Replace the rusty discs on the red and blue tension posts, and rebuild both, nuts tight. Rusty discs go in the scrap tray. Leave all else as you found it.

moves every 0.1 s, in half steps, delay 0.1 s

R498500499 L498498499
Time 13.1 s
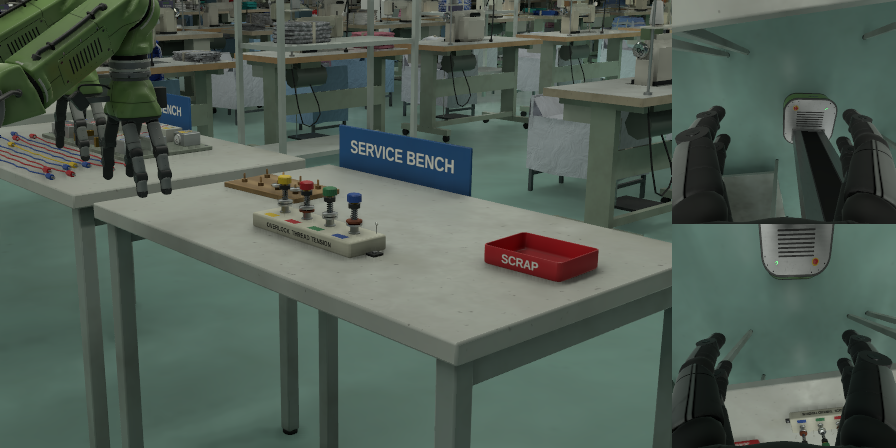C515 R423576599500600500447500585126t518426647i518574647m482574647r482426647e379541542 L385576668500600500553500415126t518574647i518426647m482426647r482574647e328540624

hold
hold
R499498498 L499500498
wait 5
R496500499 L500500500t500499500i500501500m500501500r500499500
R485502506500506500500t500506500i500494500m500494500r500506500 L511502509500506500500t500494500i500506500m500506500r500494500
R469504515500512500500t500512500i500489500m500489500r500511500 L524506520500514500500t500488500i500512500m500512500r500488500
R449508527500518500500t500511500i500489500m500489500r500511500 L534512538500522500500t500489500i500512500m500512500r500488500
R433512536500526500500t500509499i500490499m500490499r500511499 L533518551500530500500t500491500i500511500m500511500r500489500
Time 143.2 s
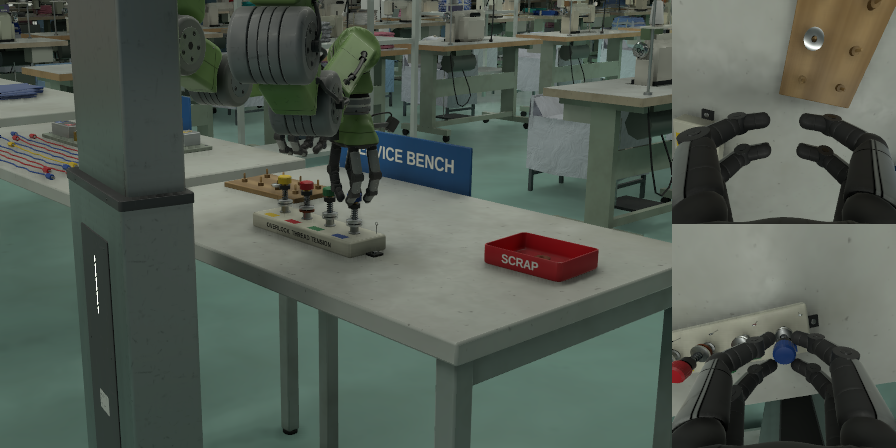C515 R507599669500600499557500418016t518484647i518516647m482516647r482484647e487547595 L481597757500600500558500582028t518522630i518478631m482479630r482522630e445549690

R499498498500390500500t500503500i500496500m500497500r500503500
R499498496500414500500t500505500i500494500m500494500r500505500
R499498496500446500500t500505500i500494500r500505500
R499500498500474500500t500505500i500494500m500494500r500505500
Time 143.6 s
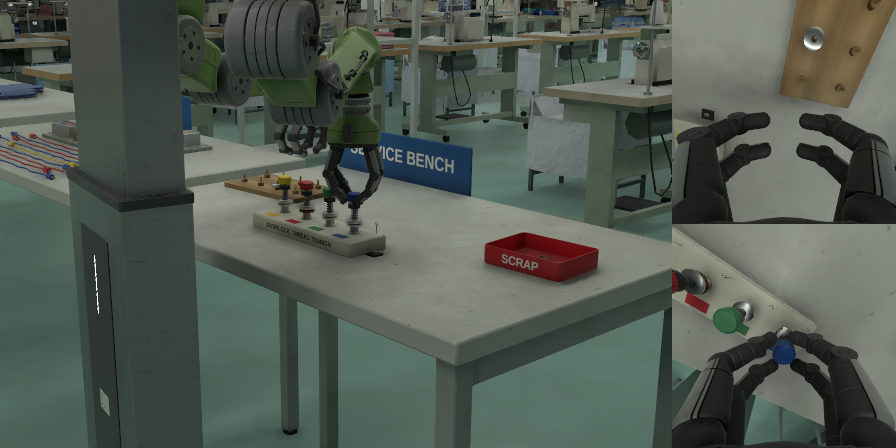C515 R507599669500600500598500479011t518486647i518513647m482514647r482486647e487544594 L481597757500600500558500582028t518522630i518478631m482479630r482522630e445549690

Rt500505500i500499500m500494500r500506500
Rt500505500m500494500r500505500
Rt500505500i500500499r500506500
R499498496500502500500t500512494i500480491m500482491r500517491
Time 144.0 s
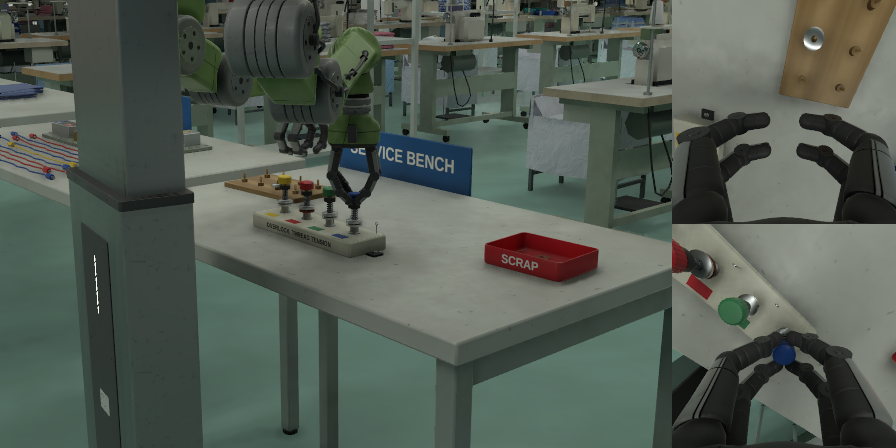C515 R507599669500600500600500490002t518492647i518510647m482508647r482491647e487543594 L481598757500600500558500582028t518522630i518478631m482479630r482522630e445549690

R499500496500516500500t500522486i500464479m500467478r500532479
R499500498500536500500t500526483i500460474m500461472r500537473
R499498496500570500500t500526483i500462472m500461470r500537472
R499498496502598499500t500521487i500468479m500467477r500531479
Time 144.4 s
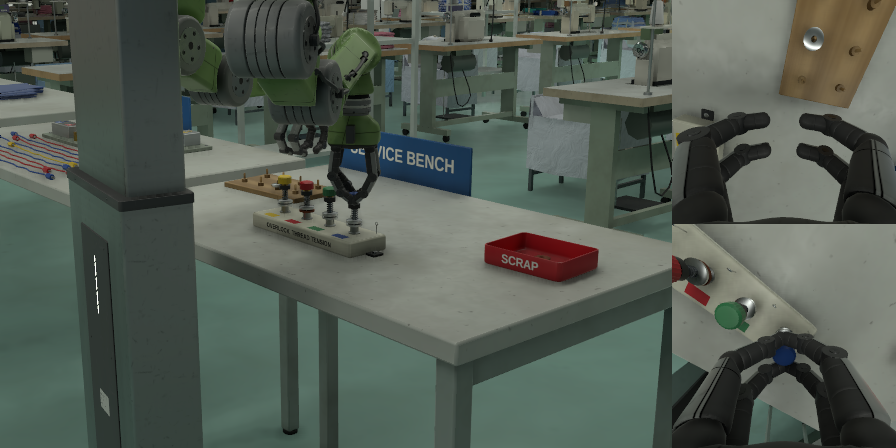C515 R507599669500600499598500478000t519497645i518503645m482504646r482497645e487544594 L481598757500600500558500582028t518522630i518478631m482479630r482522630e445549690

R497498497502612499500i500469479m500468478r500529480
R499498498500614500500t499523485i500465475m500464474r500532477
R499498498500614500500t499526483i500462471m500461470r500536473
R499498498500614500500t499527481i500461468m500459467r500537470
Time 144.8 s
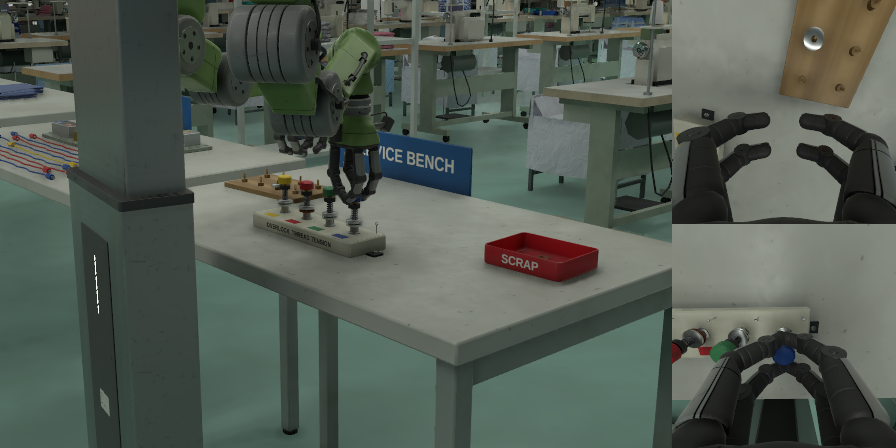C515 R507599669500600500548500412000t520497645i518504645m482504646r482498644e487549595 L481597757500600500558500582028t518522630i518478631m482479630r482522630e445549690

R499498498500614500500r500537471
R499498498500614500500i500460468
R499498498500614500500
R499498498500614500500
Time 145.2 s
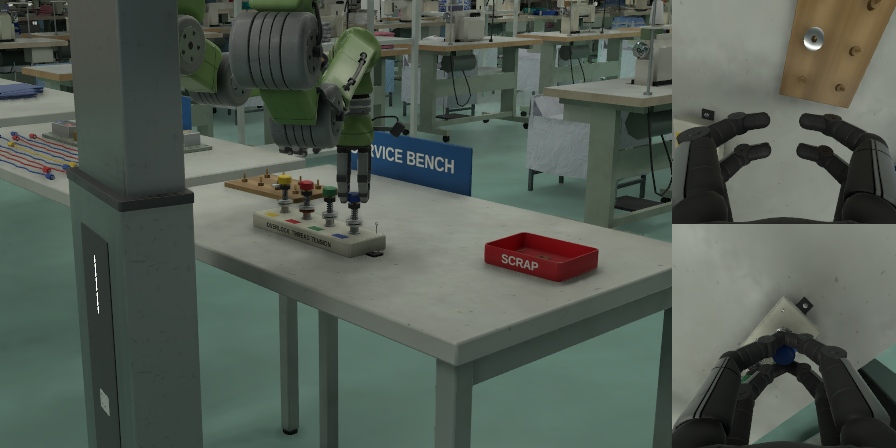C515 R507599669500600500468500405000t520497644i518504646m482505647r482498644e488554596 L481597757500600500558500582028t518522630i518478631m482479630r482522630e445549690

R499498496500614500500
R499498496500616500500
R499498498500614500500
R499498496500614500500e502512506
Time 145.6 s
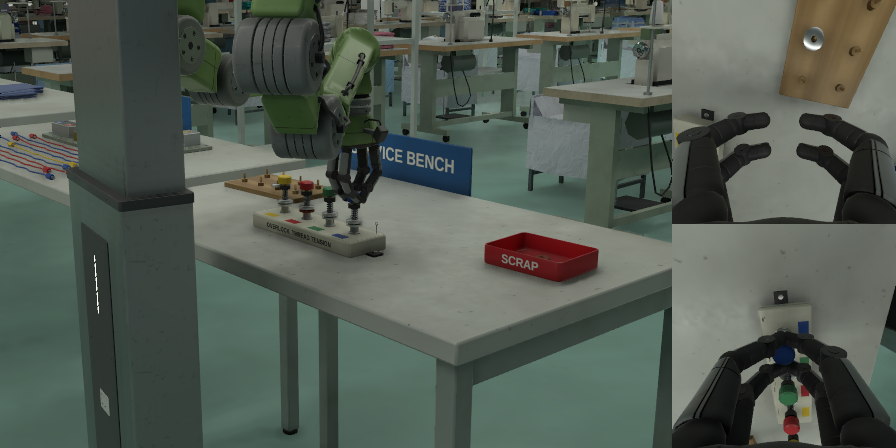C515 R507599669500600500409500460000t520497645i518505646m482505647r482499644e488558597 L481598757500600500558500582028t518522630i518478631m482479630r482522630e445549690

R499498496500614500500m500458465e501504502
R499500496500614500500m500457465e500498500
R499500496500614500500t498526482e500498500
R499498496500616500500e500498500
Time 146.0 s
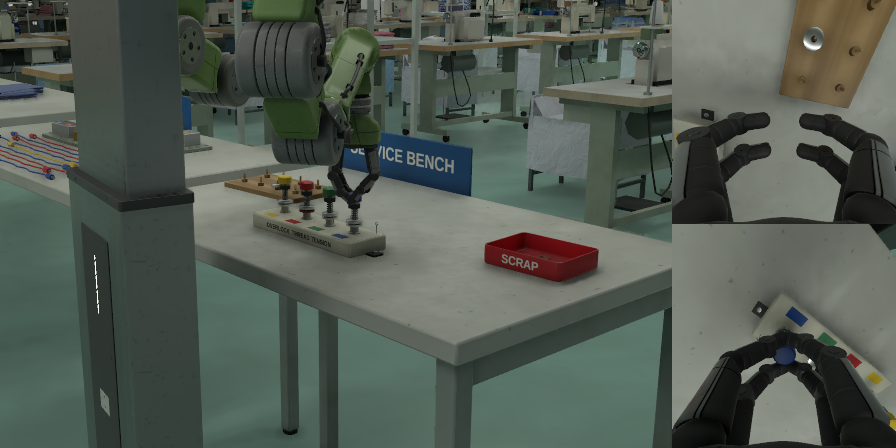C515 R507599669500600500408500539000t520498644i518505646m482507648r482499644e488559597 L481598757500600500558500582028t518522630i518478631m482479630r482522630e445549690

R497498497500616500500
R497500497500614500500e501502502
R498500499501614502500i500458466e500498500
R497498497500614500500e500498500
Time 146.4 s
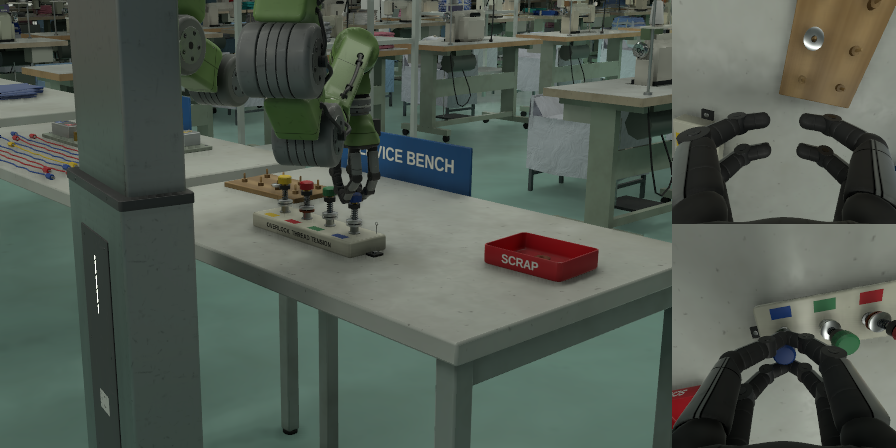C515 R507599669500600500457500590000t519498644i518506647m482507648r482499644e488560597 L481598757500600500558500582028t518522630i518478631m482479630r482522630e445549690

R497498497500614500500e501502502
R498500499502614499500e500502500
R499498498502616499500
R499498498500610500500t499525483i500458466m500457465r500535473
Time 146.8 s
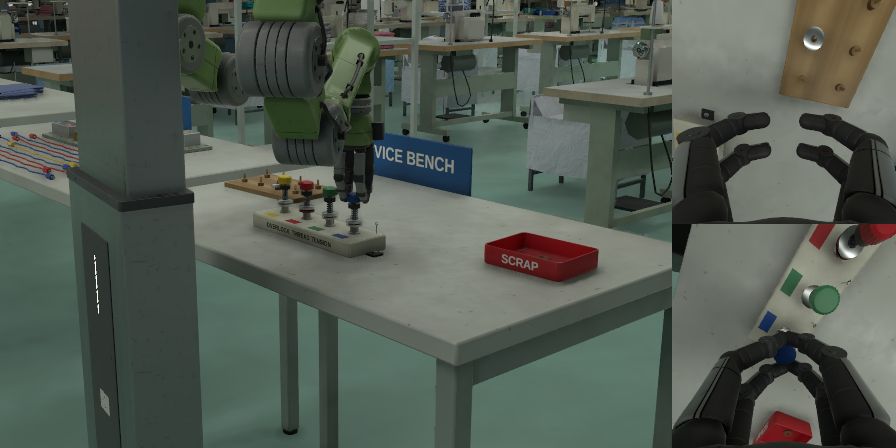C515 R507599668500600500537500593000t519498644i518506647m482507648r482499644e488559597 L481597757500600500558500582028t518522630i518478631m482479630r482522630e445549690

R499500498500586500500t499517489i500468477m500466476r500525483
R499500498500552500500t499500499i500490493m500489492r500504497
R499500498500510500500t499488502i500508499m500507498r500487502
R499498498500474500500t499487503i500511500m500508499r500485503
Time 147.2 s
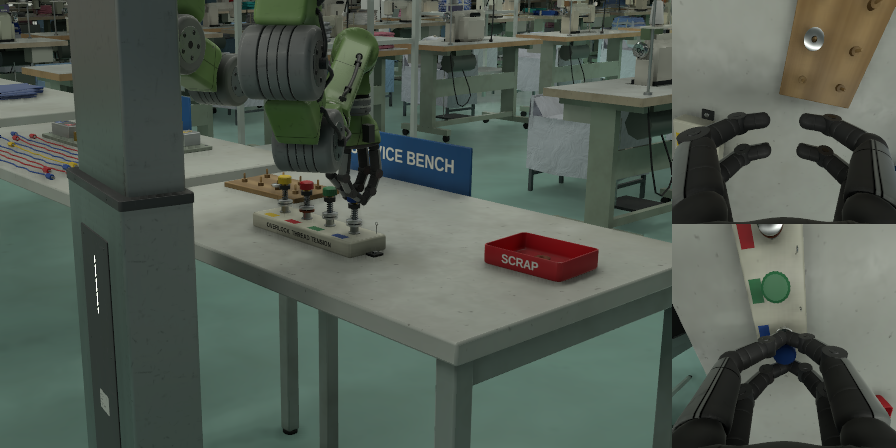C515 R507599668500600500584500554000t520497644i518505646m482507648r482499643e488562598 L481597757500600500558500582028t518522630i518478631m482479630r482522630e445549690

R497498497500432500500t499487503i500512502m500512501r500485504
R497498497500402500500t500494501i500509501r500489502
R499498496500388500500t500498500i500503500m500503500r500496501
R499498498500386500500r500500501
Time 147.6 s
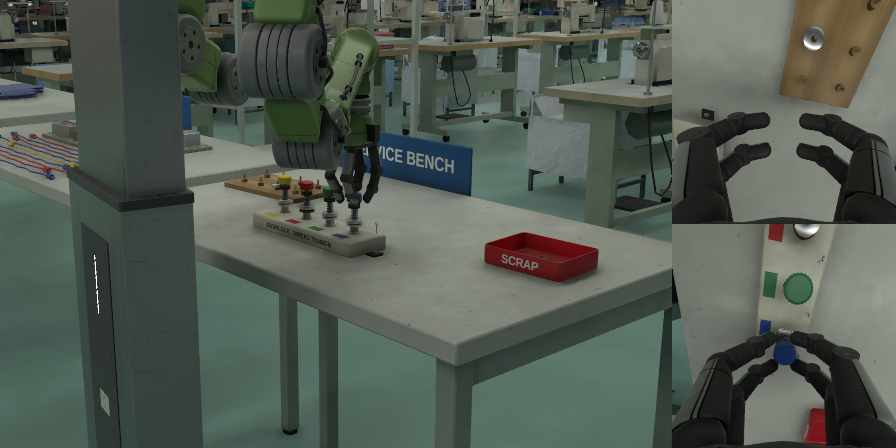C515 R507599668500600500546500589017t519483647i518517646m482516646r482483647e488559597 L481597757500600500558500582028t518522630i518478631m482479630r482522630e445549690

R499500498500386500500t500501500i500499500r500502500
R499500498500386500500
R499500498500386500500
R499498498502386499500m500499500
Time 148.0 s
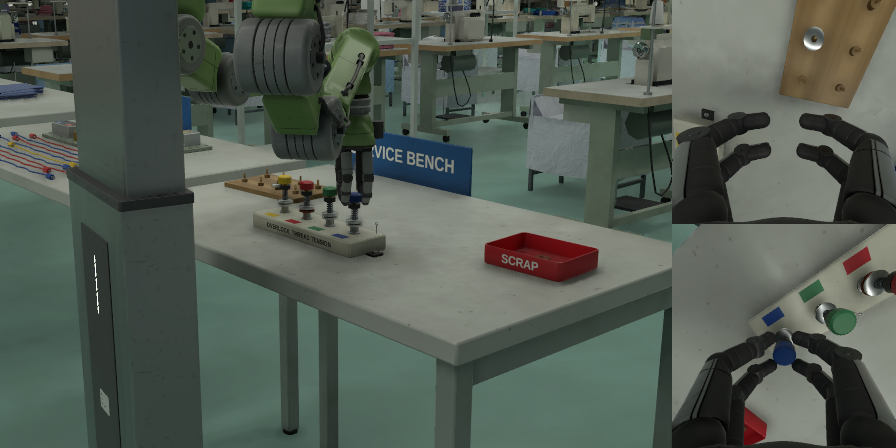C515 R507599669500600500466500594016t519484647i518516646m482517646r482484647e488556597 L481598757500600500558500582028t518522630i518478631m482479630r482522630e445549690

R499498496500386500500
R499498496500386500500
R499500498500386500500
R499500498500386500500
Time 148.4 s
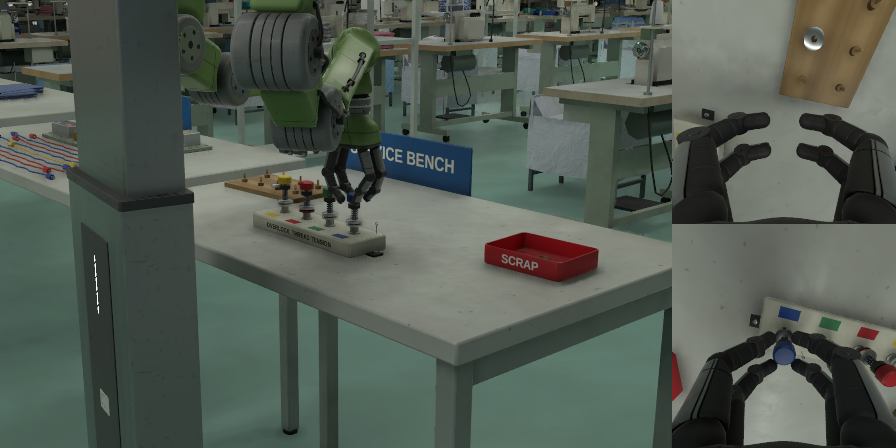C515 R507599668500600500413500549016t519484647i518516646m482516646r482484647e488553596 L481597757500600500558500582028t518522630i518478631m482479630r482522630e445549690

R499498498500386500500
R499498498500386500500
R499500498500384500500e499496498
R499500496500386500500e500502500
